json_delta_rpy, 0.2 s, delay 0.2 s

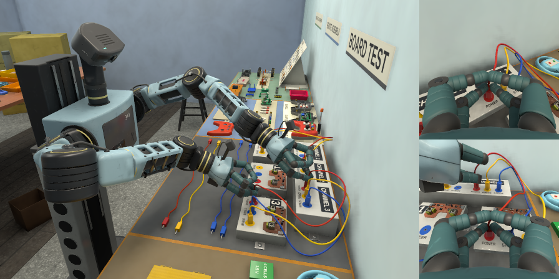R 580 -140 88, 92 6 -40, 7 -100 2, 0, tips 19 -4 109, 19 8 109, -19 9 131, -19 -9 131. L 719 -91 119, 82 -41 -40, -45 -89 1, 0, tips 19 4 109, 19 -8 109, -19 -8 131, -19 9 131. Base. Camera 612 -814 539, -21 88 -43, 97 22 -1

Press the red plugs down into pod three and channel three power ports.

{"right": {"position": {"x": 0.4, "y": 0.2, "z": -6.8}}, "left": {"position": {"x": -0.7, "y": 0.2, "z": -6.9}}}
